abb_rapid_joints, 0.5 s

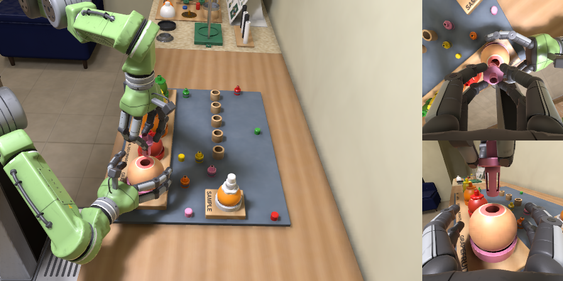R joints 46 -26 65 28 126 -136 24, 410 -204 952, 41 90 -10, 91 -42 0, 116, tips 18 -66 147, 18 66 147, -18 65 147, -18 -65 147. L joints -50 13 75 16 47 -130 147, 416 -194 1046, 1 0 -100, -64 -77 -1, 20, tips 19 19 146, 18 -17 147, -18 -16 146, -18 18 147. Torso joints 810. Base. Camera 519 -843 1604, 6 76 -65, 100 -3 6
T_ROB_R: MoveAbsJ [45.9,-26.3,64.6,27.8,126.5,-135.9,23.6], vmax, fine, tool0;
T_ROB_R: g_MoveTo 116.0;
T_ROB_R: Set_thumb [18.2,-66.4,146.8];
T_ROB_R: Set_index [18.4,65.6,147.0];
T_ROB_R: Set_middle [-18.4,65.3,147.0];
T_ROB_R: Set_ring [-18.4,-65.5,146.8];
T_ROB_L: MoveAbsJ [-49.6,13.3,74.5,15.7,46.6,-130.0,147.0], vmax, fine, tool0;
T_ROB_L: g_MoveTo 20.3;
T_ROB_L: Set_thumb [18.8,19.4,146.1];
T_ROB_L: Set_index [18.4,-16.9,146.6];
T_ROB_L: Set_middle [-18.4,-15.5,146.4];
T_ROB_L: Set_ring [-18.4,17.9,146.8];
Set_torso [809.6];
Set_base [0.0,0.0,0.0];

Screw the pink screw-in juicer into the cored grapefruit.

T_ROB_R: MoveAbsJ [46.0,-26.9,65.5,27.5,126.5,-135.5,23.5], vmax, fine, tool0;
T_ROB_R: g_MoveTo 115.7;
T_ROB_R: Set_thumb [18.3,-65.5,146.8];
T_ROB_R: Set_index [18.4,65.9,146.9];
T_ROB_R: Set_middle [-18.4,65.6,146.9];
T_ROB_R: Set_ring [-18.4,-65.8,146.7];
T_ROB_L: MoveAbsJ [-50.5,13.5,72.9,16.5,45.8,-128.8,147.7], vmax, fine, tool0;
T_ROB_L: g_MoveTo 4.7;
T_ROB_L: Set_thumb [18.0,10.0,142.8];
T_ROB_L: Set_index [18.4,-2.3,141.0];
T_ROB_L: Set_middle [-18.4,-1.9,141.2];
T_ROB_L: Set_ring [-18.4,0.6,140.6];
Set_torso [807.9];
